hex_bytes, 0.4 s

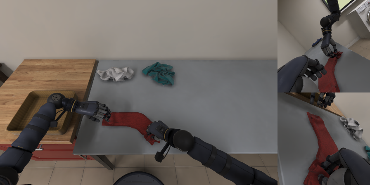R 72 661 231, -5 100 6, -65 -8 75, 1, tips 18 44 121, 22 61 125, 4 60 125, -13 55 122, -28 57 109. L -185 600 294, 47 88 -4, -88 47 8, 49, tips 15 -15 124, 21 -79 125, 4 -79 125, -12 -79 122, -28 -82 109. Base. Head 0 52. Camera 1477, 0 79 62, 100 0 0

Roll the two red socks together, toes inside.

8038387186F18087FFFFF8088167F58007EF7F98008008008008008008008008008008008008008008007AD800800800800800800800800800800800800800800800800800800800800
